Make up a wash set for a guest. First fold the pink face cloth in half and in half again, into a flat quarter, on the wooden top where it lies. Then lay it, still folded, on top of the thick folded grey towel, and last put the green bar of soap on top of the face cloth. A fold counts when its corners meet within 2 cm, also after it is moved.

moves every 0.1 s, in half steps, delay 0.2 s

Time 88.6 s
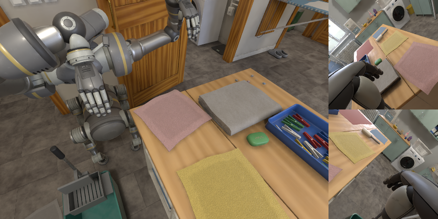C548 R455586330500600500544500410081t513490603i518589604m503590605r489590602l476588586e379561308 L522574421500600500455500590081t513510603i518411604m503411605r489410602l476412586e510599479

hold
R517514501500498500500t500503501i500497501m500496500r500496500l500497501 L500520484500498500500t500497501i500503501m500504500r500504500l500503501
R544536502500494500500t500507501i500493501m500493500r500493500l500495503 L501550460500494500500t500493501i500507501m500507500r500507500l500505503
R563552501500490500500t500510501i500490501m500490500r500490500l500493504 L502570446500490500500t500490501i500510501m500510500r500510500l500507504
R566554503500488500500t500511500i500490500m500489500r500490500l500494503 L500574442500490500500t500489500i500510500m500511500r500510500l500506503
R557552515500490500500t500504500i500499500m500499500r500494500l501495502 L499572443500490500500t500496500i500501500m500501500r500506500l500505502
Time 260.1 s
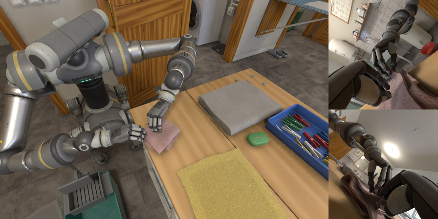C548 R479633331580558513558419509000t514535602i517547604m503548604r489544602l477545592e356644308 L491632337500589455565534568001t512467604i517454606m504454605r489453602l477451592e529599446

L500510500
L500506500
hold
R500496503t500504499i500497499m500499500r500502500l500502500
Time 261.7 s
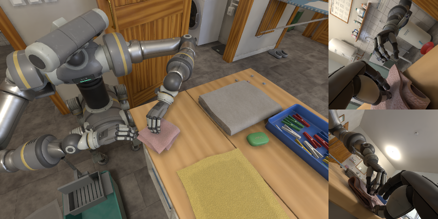C548 R466636330580556518555417513021t512523604i517556605m503556605r489557602l477558592e342633305 L490634337500590455565534568002t512468605i517454606m504454605r489453602l477451592e529600446

Rr500504500
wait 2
Lt500500501
hold
R513500500501494498500t500497500i500502500m500503500r500502500l500503500
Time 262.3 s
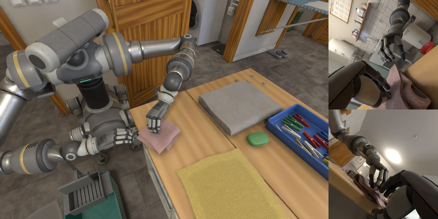C548 R465639330581555521553416514033t512517604i517562605m503562605r489563602l477564592e341632305 L490634337500590455565534568002t512468604i517454606m504454605r489453602l477451592e529599446

R536500500502482497500
R550502498502474497500i500502500
R550500498501472498500
R538500500499478502500 L500500500
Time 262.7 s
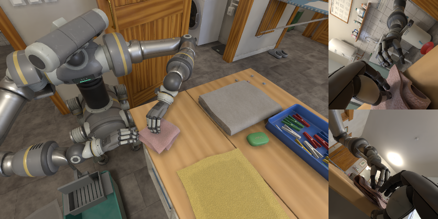C548 R472639330579553531549415518038t512514604i517564605m503565606r489564602l477567592e351622299 L490634337500590455565534568002t512468605i517454606m504454605r489453602l477451592e529599446

R529498502499490502500
R518496504t501501500m500499500r500498500l500498500
R504490501t501506500i500498500m501498500l500497500
R498486499t500502500i500499500l500500499
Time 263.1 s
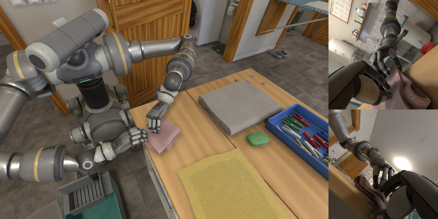C548 R478638331576553538548415523038t512514604i517564605m503565606r489564602l477567592e361615297 L490634337500590455565534568002t512468605i517454606m504454605r489453602l477451592e529599446

R497484498499500502500t500504500i500496500m500495500r500496500l500498500
R498486499498500503500t500504500i500495500m500495500r500495500l500495500 Lt501500500
R499486502496500505500i500495500m500494500r500495500
R501488506498500506500t500504500i500495500m500494500r500495500l500495500
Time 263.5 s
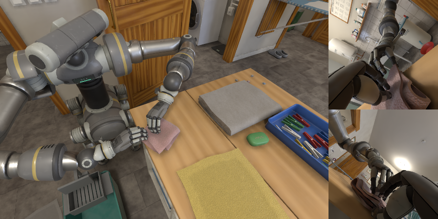C548 R478635331575554538549416524029t513519605i517561605m503560606r489560602l477563592e361612297 L490634337500590455565534568002t513468605i517454606m504454605r489453602l477451592e529599446

R504494508497500508500t500504500i500495500m500495500r500496500l500495500
R502500507498500506500t500504500i500495500m500495500r500495500l500495500 Lt500501500
R499504502t500504500i500495500l500495500
R497504498t500504500i500495500m500494500r500495500l500495500
